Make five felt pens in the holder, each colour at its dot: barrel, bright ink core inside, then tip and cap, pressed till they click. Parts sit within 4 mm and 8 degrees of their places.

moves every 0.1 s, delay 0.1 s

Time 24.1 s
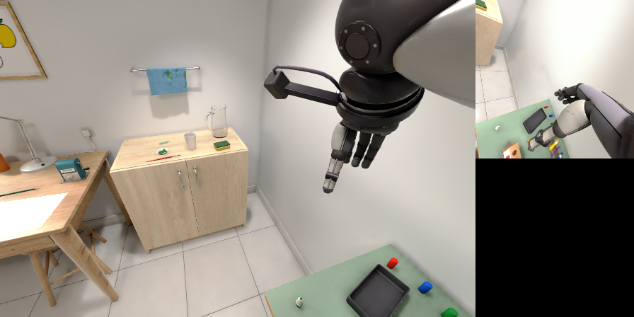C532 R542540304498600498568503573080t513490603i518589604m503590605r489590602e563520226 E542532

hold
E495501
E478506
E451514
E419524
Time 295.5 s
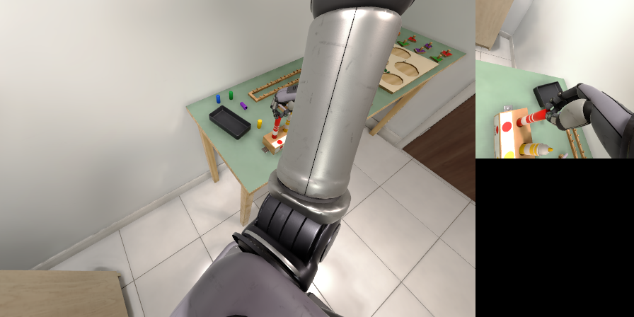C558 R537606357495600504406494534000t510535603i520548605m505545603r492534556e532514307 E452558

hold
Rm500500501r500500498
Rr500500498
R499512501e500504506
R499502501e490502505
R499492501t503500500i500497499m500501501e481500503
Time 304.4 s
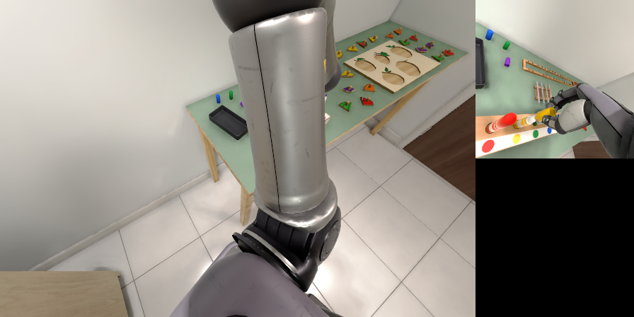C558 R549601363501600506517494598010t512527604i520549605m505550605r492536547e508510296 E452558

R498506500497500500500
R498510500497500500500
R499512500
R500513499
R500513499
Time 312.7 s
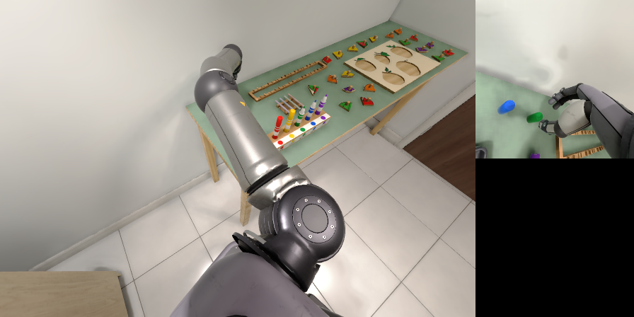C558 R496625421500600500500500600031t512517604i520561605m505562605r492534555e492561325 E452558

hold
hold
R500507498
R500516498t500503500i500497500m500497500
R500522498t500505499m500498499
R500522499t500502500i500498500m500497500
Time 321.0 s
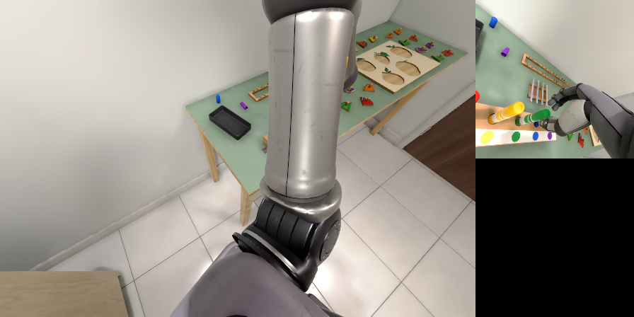C558 R560605370506600506499494600024t512521604i520558605m506558605r492534555e520514306 E452558

hold
hold
hold
R499499500
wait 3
Rt500503500i500497500m500497500
R500499499t501507499
Rt503526491i498488497m499488496r500500498
Rt500504500i500496500m500496500r500500501
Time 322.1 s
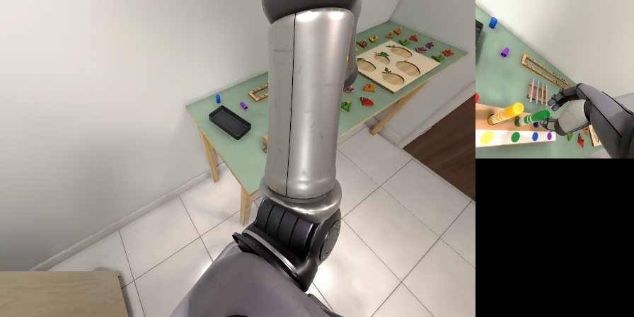C558 R560605370506600506499494600017t513526604i520555605m506555605r492534555e520514306 E452558

Rt499498502i500498501m500497501r500500501
Rt499493504i501500502m500499503
Rt500500502i500497501m500497501
Rt501509497i500495498m500496498
Rt504530485i497484493m499485492r500500498
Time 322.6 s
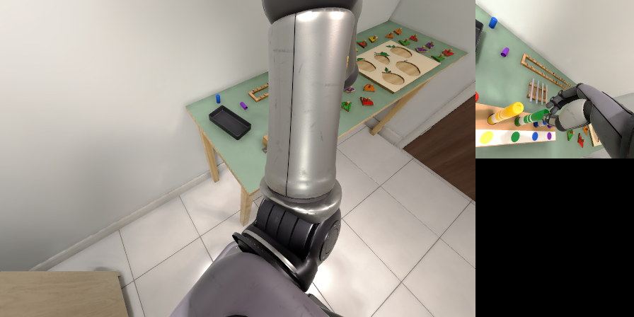C558 R560605370506600506499494600005t513531605i520550606m505548605r492534556e520514306 E452558

Rt500499500i500499500m500500501r500499500
R499502499m500503502r500500501
R499505499t499492503r500500501
R500509499
R500511499
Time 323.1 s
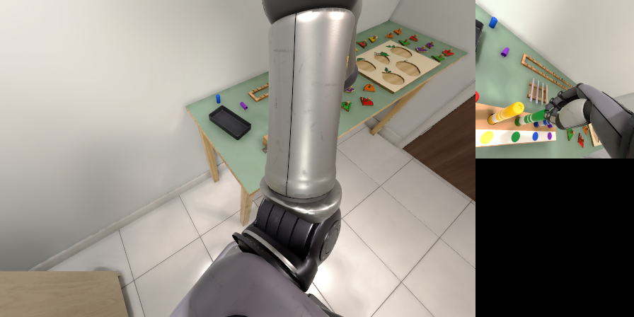C558 R560605370506600507499494600001t513533604i520547605m505546605r492534556e520514306 E452558

R500516500t500498501m500501501
R500519500t500497501
hold
R500518500
Rt500495502m501501502
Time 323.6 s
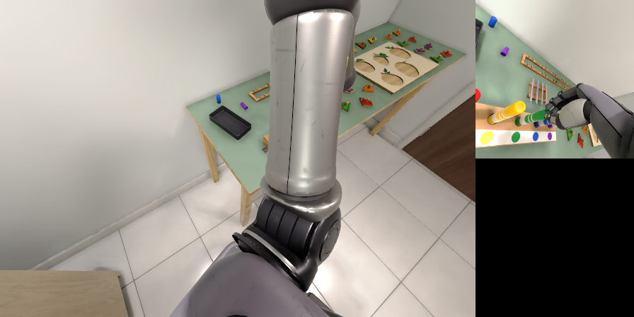C558 R561606371507599508499492600001t512534604i520548605m505547604r492534556e521515309 E452558

Rt501497501i500499500m501502501
Rt501504499i500497499m500499500r500500499
Rr500500498
R500518501r500500497
Rm500497500
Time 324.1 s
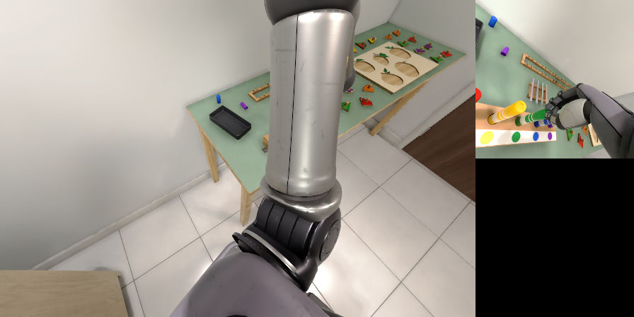C558 R561606371507599508499492600000t512536603i520547605m505548603r492534554e521515309 E452558

Rr500501498
hold
R501511501
R501501501
R500491501t502500500i499499499m500500501
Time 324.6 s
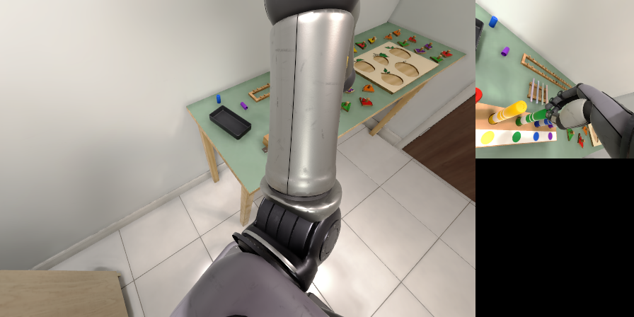C558 R561606371507600507499493600000t511536603i520547605m505547603r492535552e521515308 E452558

R499480501t501492501i500505500m500506501r500499502
R490470505t501484502i501512501m500512502r500499503
R475464511500500500500t500483502i500514501m500513501r500499503
R459468520499500500500t500488501r500500502
R447477528499500501500e457509498
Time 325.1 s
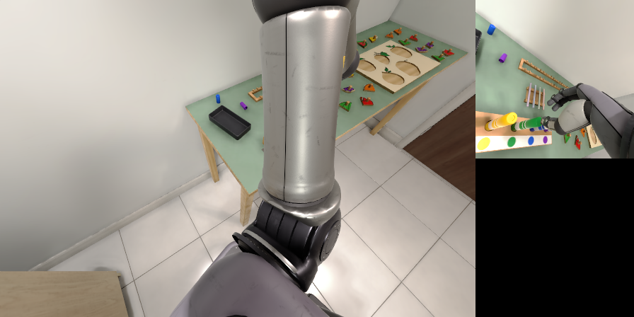C558 R555596373506600506499494600027t512520605i520560606m505560605r492534555e513512302 E452558

R440488533
R437495534499500502500
R436500534
R436503534498500502500e462527510
R436507534e464531511
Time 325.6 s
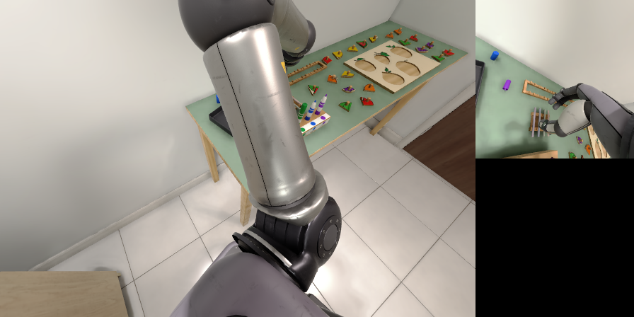C558 R530593387504600504499496600031t512518605i520561606m505561605r492534555e497520304 E452558

R436510534e466535512
R437514533499500502500e471536513
R438516533e474538514
R439520532499500502500e479541516
R440524532e483543517
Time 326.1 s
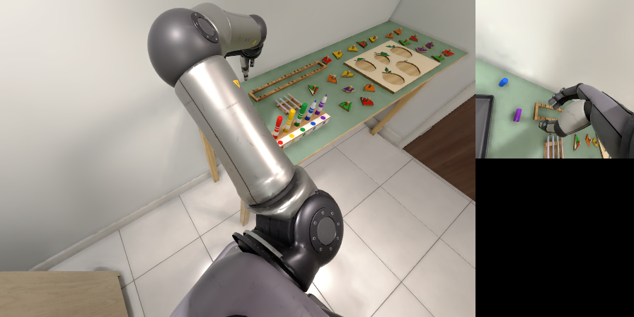C558 R505599401503600502499498600031t512518605i520561606m505561605r492534555e485535309 E452558

R443530530499500502500e487547518
R447537528
R455544524
R464550519500500501500
R475547513
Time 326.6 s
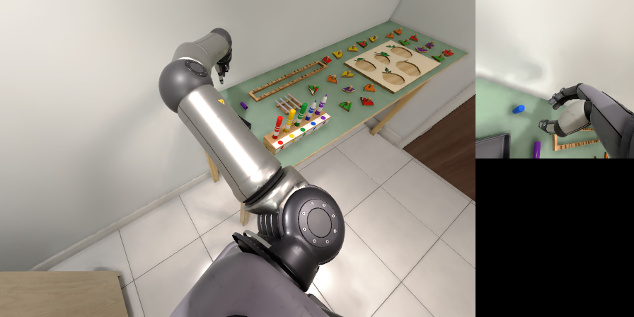C558 R485614412501600500499500600031t512518605i520561606m505561605r492534555e481554316 E452558

R486539507500500501500
R494526502
R498514500
hold
hold
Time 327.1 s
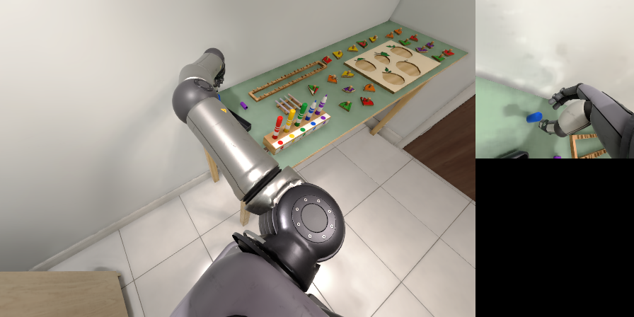C558 R481626415500600500499500600031t512518605i520561606m505561605r492534555e483562319 E452558

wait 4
R501498498
hold
R501498498
hold
hold
R500507499
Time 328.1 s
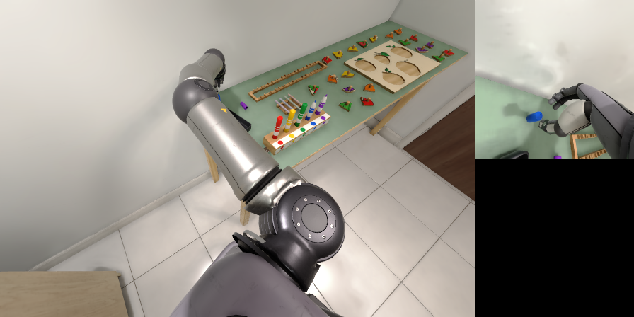C558 R481626414500600500499500600031t512518605i520561606m505561605r492534555e482561319 E452558

R500515499t500502500i500497500m500497500
R501521499t501506499i500497499m500498499
R501522499t500502500i500498500m500498500
R501519498i500499500
R500516498
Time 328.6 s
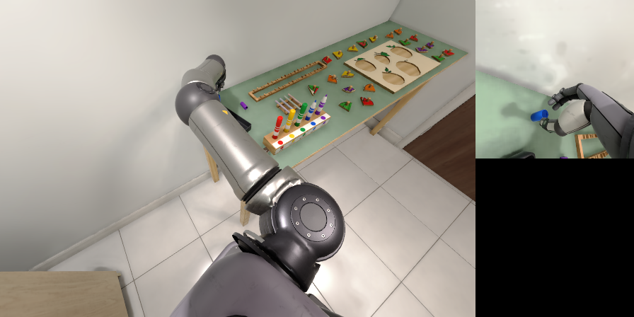C558 R482632414500600500499500600025t513521604i520559605m505559605r492534555e483565320 E452558

R500510498
R500505499
hold
Rt500505500i500496500m500496500
Ri500495500
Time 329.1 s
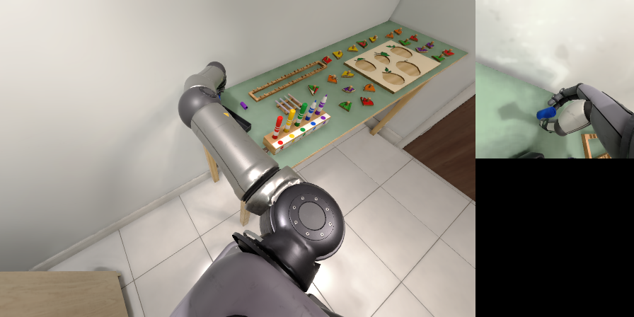C558 R482636414500600500499500600025t513520605i520558605m505558605r492534555e484567321 E452558

Rt500505500i500495500m500495500
Rt500505500i500495500m500495500
Rt500505500i500495500m500495500
Rt500503500i500494500m500495500
Rt500504498i500498499m500499499
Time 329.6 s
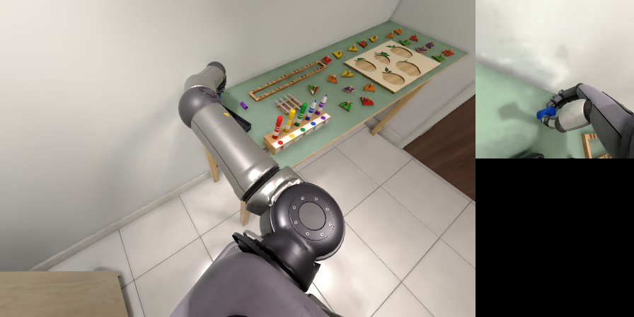C558 R482636414500600500499500600013t513526605i520551606m505552606r492534555e484567321 E452558

Rt501511496i499496498m500497498r500500498
Rt502517494i499494497m500495497
Rm500494497r500500497
Ri498492497m500493497
Rr500500498
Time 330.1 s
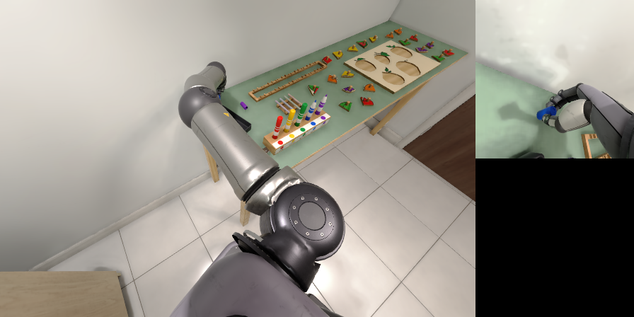C558 R482636414500600500499500600010t513528604i521551605m505551605r492534553e484567321 E452558

Rr500500498
Rr500500498
hold
Rr500500498
hold
R500492499
R500482499r500501498e497493497
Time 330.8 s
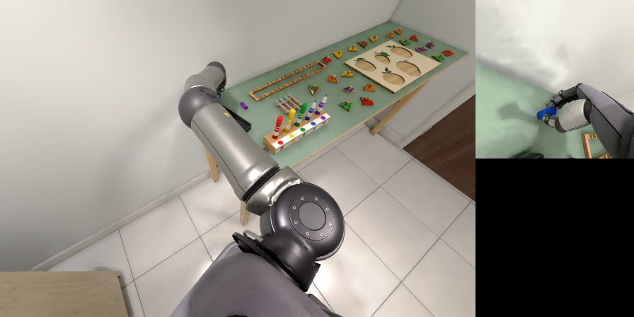C558 R482636414500600500499500600010t513528604i519551605m506551605r492534549e484567321 E452558

R502467498e496483496
R504454497e496473492
R511443494e496465490
R519438490501500500500r500501499
R530438486
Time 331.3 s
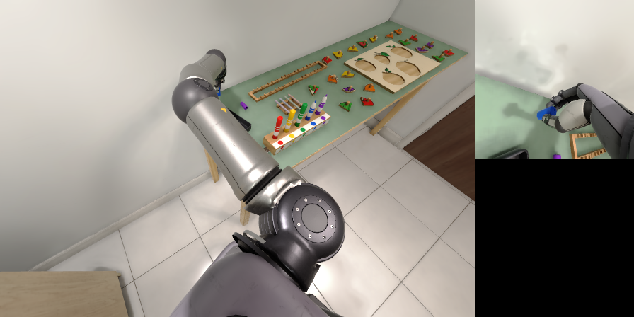C558 R483621414500600500499500600010t513528604i519551605m506551605r492535547e482556317 E452558

R540442483
R549450479
R556458477501500500500e515456487
R560466475
R563472474
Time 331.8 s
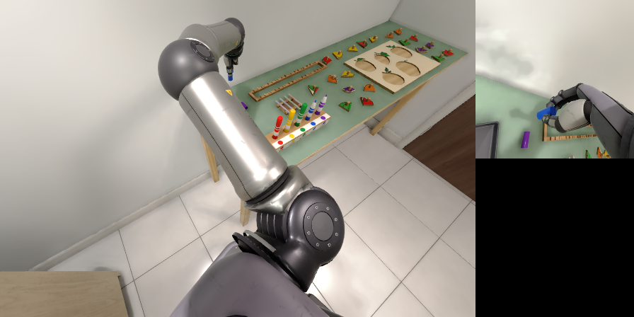C558 R501600407500600502499498600010t513528604i519551605m506551605r492536546e486537312 E452558

R564477473
R566482472501500499500e531467493
R567487472e533470494
R567491471e536474495
R567494472501500500500e540477497
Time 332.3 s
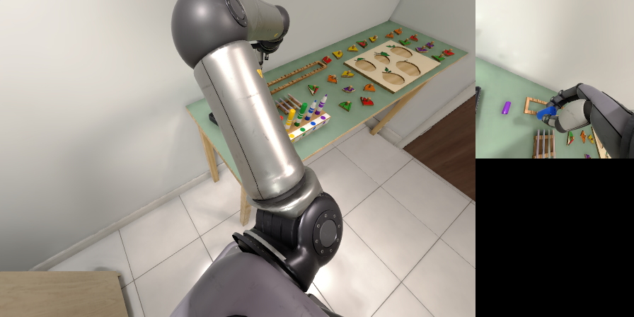C558 R527592396501600503499497600010t513528604i519551605m506551605r492536546e499523309 E452558

R568497472e542480497
R568500472501500500500e544483499
R567504472e546487499
R565509472501500499500e547491500
R563515473e548496501
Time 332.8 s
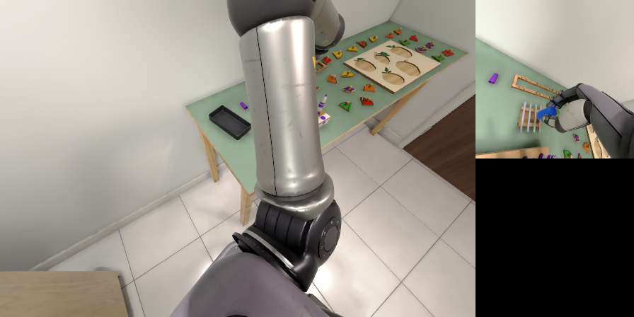C558 R555592385500600505499495600010t513528604i519551605m506551605r492536546e517516308 E452558

R553521477e541502505
R538525484501501500500e528508510
R521521491e514510512
R509513496
hold
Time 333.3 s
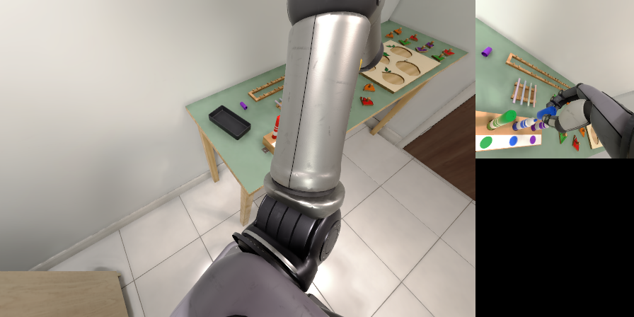C558 R572600378500600506500494600010t513528604i519551605m506551605r492536546e528518311 E452558

R500501498
hold
hold
R499503500
R500507500499500501500
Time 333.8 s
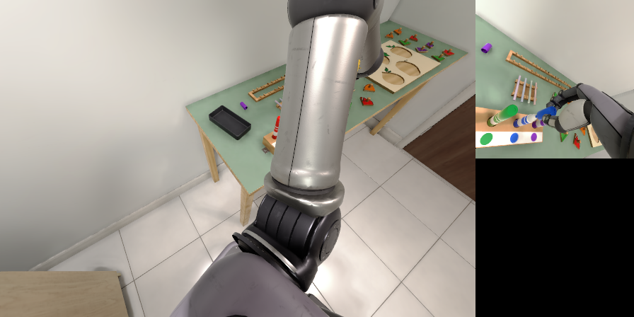C558 R573601378501600506500494600010t513528604i519551605m506551605r492536546e528518311 E452558

R500511500
R500512499
R499512499
R499512499
R499512499
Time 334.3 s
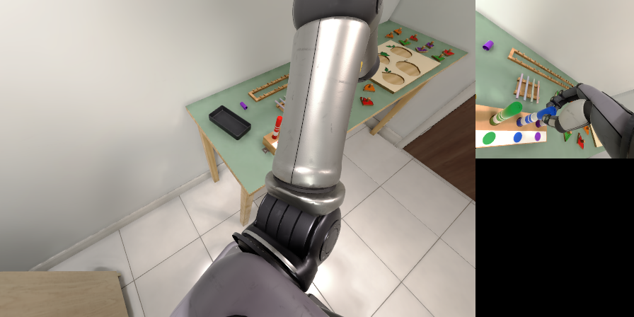C558 R573606377500600505500495600010t513528604i519551605m506551605r492536546e530520313 E452558

R499512500t500511497i500494498m499495498
R499508499t500504499i500498499m500498499
Rt500499500i500501500m500501500
Rt500498500i499503500m501502500
Rt500497500i499503500m500503500
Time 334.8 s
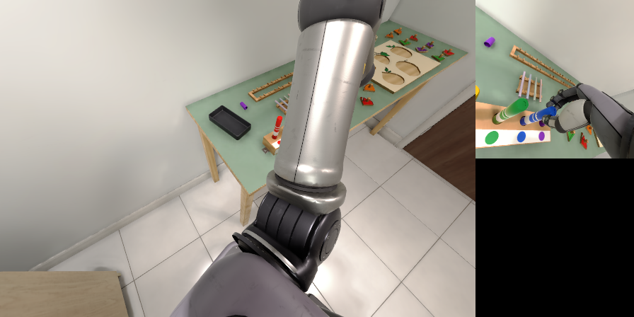C558 R573610377500600505500495600014t513526604i520552605m505553605r492536546e532521313 E452558

Rt500496500i500504500m500504500
Rt500496500i500504500m500504500r500499504
Rr500498506
Rt500498500i500502500m500502500r500498507
hold
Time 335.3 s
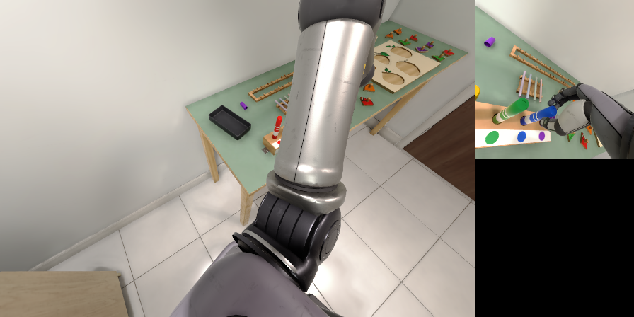C558 R573610377500600505500495600023t512522604i520557605m506558605r492534552e532521313 E452558

R499498500r500500503
R499490500
R499482500
R500482499
hold
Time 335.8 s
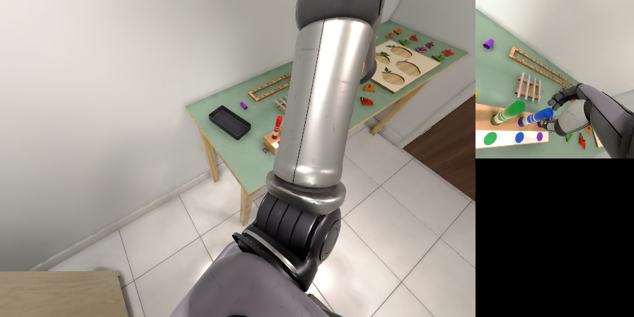C558 R573606378500600505500495600024t512521604i520558605m506558605r492534555e530520312 E452558

R500495499
hold
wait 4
R498500500
hold
hold
